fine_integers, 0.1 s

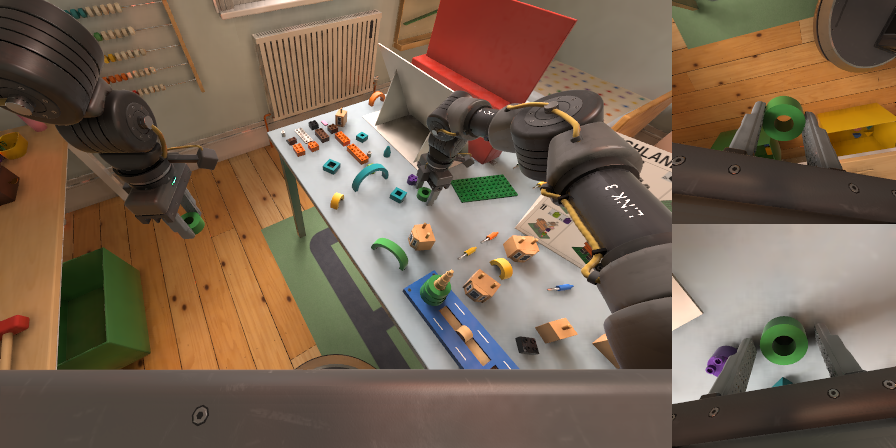R 666 -284 15, 0 0 -100, -97 -25 0, 65. L 400 276 232, -1 0 -100, -100 -7 0, 40. Base. Head 0 55. Camera 122 0 622, 57 0 -82, 0 -100 0
66622,-28416,1508,-24848,19188,-22,6462,39973,27596,23190,22995,-21376,-80,4007,0,0,0,-8,9603

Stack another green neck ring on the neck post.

66602,-28435,1518,-24841,19193,-31,6462,39988,27598,23178,22994,-21374,-82,70,-3,0,1,-18,9600
